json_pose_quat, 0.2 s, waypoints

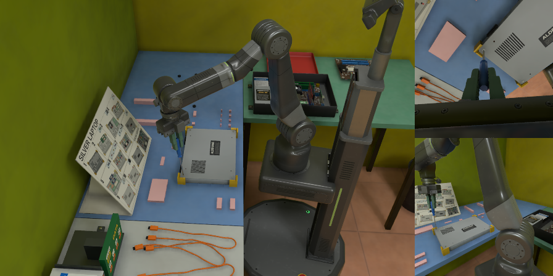R 461 254 172, -14 5 -99, -55 -83 4, 13. Base. Camera 95 1314 1151, 18 -74 -65, -97 -24 0
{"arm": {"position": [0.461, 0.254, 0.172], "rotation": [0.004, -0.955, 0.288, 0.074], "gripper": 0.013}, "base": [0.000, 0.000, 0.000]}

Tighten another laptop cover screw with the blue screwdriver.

{"arm": {"position": [0.461, 0.255, 0.171], "rotation": [-0.014, -0.870, 0.487, 0.072], "gripper": 0.004}, "base": [-0.001, 0.001, -0.001]}
